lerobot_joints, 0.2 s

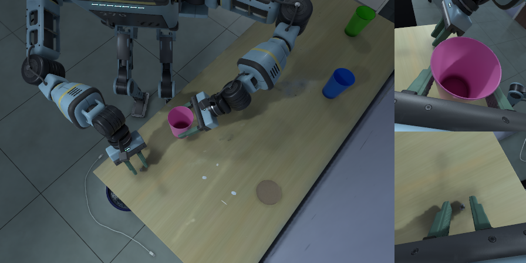R joints 103 0 -69 67 -129 70 22, 652 101 782, 40 34 -85, 64 -77 -1, 32. L joints 140 71 -118 111 -36 35 -66, 522 227 871, 27 -80 -53, -95 -32 1, 72. Torso joints 299. Camera 882 275 1656, -39 1 -92, -6 100 4
{"right_j1.pos": 102.9, "right_j2.pos": 0.0, "right_j3.pos": -69.3, "right_j4.pos": 66.8, "right_j5.pos": -128.8, "right_j6.pos": 69.6, "right_j7.pos": 22.3, "right_grip.pos": 29, "left_j1.pos": 139.5, "left_j2.pos": 70.7, "left_j3.pos": -117.9, "left_j4.pos": 110.7, "left_j5.pos": -36.4, "left_j6.pos": 35.1, "left_j7.pos": -66.4, "left_grip.pos": 66, "t1.pos": 298.9}

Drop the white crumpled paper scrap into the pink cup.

{"right_j1.pos": 102.2, "right_j2.pos": -0.1, "right_j3.pos": -69.6, "right_j4.pos": 66.5, "right_j5.pos": -129.2, "right_j6.pos": 68.9, "right_j7.pos": 22.3, "right_grip.pos": 29, "left_j1.pos": 139.5, "left_j2.pos": 70.7, "left_j3.pos": -117.9, "left_j4.pos": 110.7, "left_j5.pos": -36.3, "left_j6.pos": 35.1, "left_j7.pos": -66.4, "left_grip.pos": 65, "t1.pos": 298.8}
